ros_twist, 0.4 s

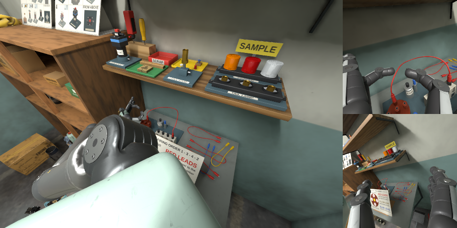R 406 -222 576, 51 86 -7, 80 -50 -34, 126, tips 0 -75 145, 23 74 147, 0 74 147, -23 74 147. L 212 705 278, 99 16 5, 17 -94 -30, 20, tips 0 20 129, 23 -97 134, 0 -18 130, -23 -97 134. Base. Head 61 43. Camera 90 72 810, 35 64 -68, 88 -48 0

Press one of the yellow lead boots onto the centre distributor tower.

right_twist: {linear: {x: 0.000, y: 0.000, z: 0.000}, angular: {x: 0.00, y: 0.00, z: 0.00}}
right_gripper: {position: 0.126}
right_thumb: {thumb_x: 0.000, thumb_y: 0.000, thumb_z: 0.000}
right_index: {index_x: 0.000, index_y: 0.000, index_z: 0.000}
right_middle: {middle_x: 0.000, middle_y: 0.000, middle_z: 0.000}
right_ring: {ring_x: 0.000, ring_y: 0.000, ring_z: 0.000}
left_twist: {linear: {x: 0.187, y: -0.098, z: 0.067}, angular: {x: 0.56, y: 0.16, z: -0.41}}
left_gripper: {position: 0.020}
left_thumb: {thumb_x: 0.000, thumb_y: 0.000, thumb_z: 0.000}
left_index: {index_x: 0.000, index_y: -0.006, index_z: -0.008}
left_middle: {middle_x: 0.000, middle_y: 0.000, middle_z: 0.000}
left_ring: {ring_x: 0.000, ring_y: 0.000, ring_z: 0.000}
cmd_vel: {linear: {x: 0.000, y: 0.000}, angular: {z: 0.000}}
head: {pan: 0.00, tilt: 0.00}
